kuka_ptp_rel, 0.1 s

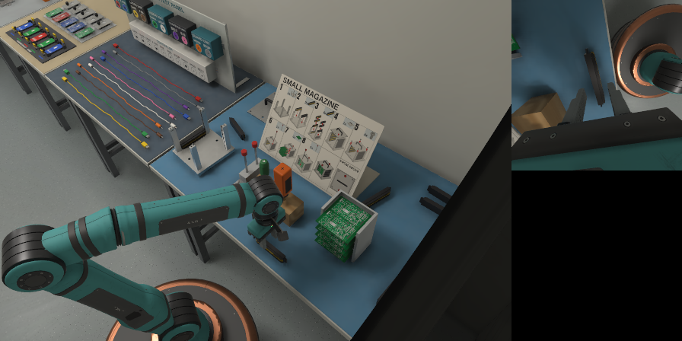R joints 29 -23 127 0 76 -112, 369 -172 69, 0 0 -100, -99 12 0, 39. Base. Camera -100 -608 1142, 47 45 -76, 62 -78 -8

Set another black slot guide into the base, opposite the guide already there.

PTP_REL {A1 -0.01, A2 0.03, A3 0.34, A4 0.00, A5 -0.38, A6 0.01}
